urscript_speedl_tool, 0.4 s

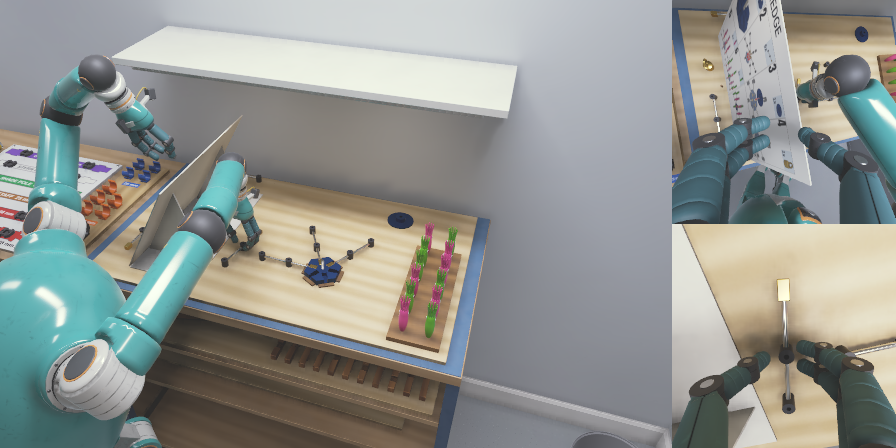R -255 935 1156, 0 100 0, 86 0 -51, 28, tips 0 -24 145, 12 22 147, -12 21 146. L -407 648 1134, 35 91 21, 84 -20 -51, 30, tips 0 24 146, 12 -23 147, -12 -23 147. Base. Camera 975, 0 60 80, 100 0 0

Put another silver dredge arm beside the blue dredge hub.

speedl(in_tool([0.000, -0.001, 0.017, 0.00, 0.00, 0.00]), a=5) # right
rq_move(224) # right
set_thumb([0.000, 0.014, 0.000]) # right
set_index([0.000, -0.014, 0.000]) # right
set_middle([0.000, -0.014, 0.000]) # right
speedl(in_tool([0.000, 0.000, 0.000, 0.00, 0.00, 0.00]), a=5) # left
rq_move(193) # left
set_thumb([0.000, 0.000, 0.000]) # left
set_index([0.000, 0.000, 0.000]) # left
set_middle([0.000, 0.000, 0.000]) # left
set_base([0.000, 0.000, 0.000])
